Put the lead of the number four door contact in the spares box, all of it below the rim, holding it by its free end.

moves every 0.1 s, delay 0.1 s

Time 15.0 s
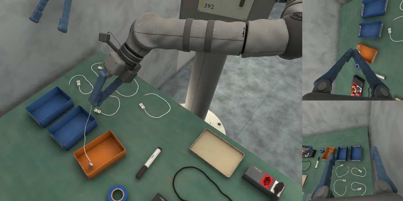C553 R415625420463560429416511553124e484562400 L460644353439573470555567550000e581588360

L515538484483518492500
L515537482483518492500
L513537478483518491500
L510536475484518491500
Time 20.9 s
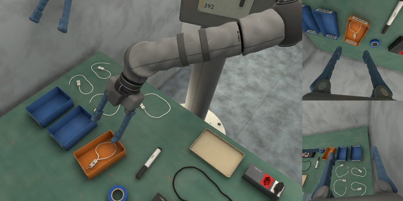C553 R415625420463560429416511553124e484562400 L467659341455585473571516431075e576582364

done
